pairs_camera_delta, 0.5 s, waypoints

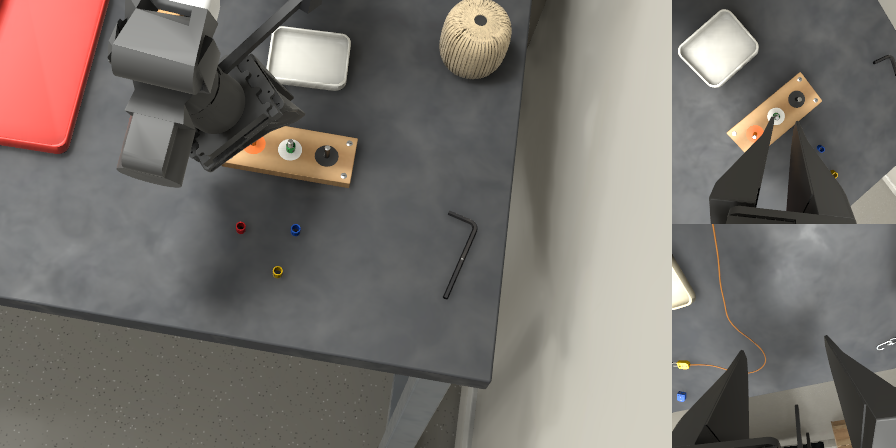R -726 -219 1080, -6 42 91, 97 24 -4, 75. L -46 -118 1099, 34 21 92, 52 78 -37, 20. Camera 1066, 6 -40 -91

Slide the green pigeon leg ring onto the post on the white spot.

done
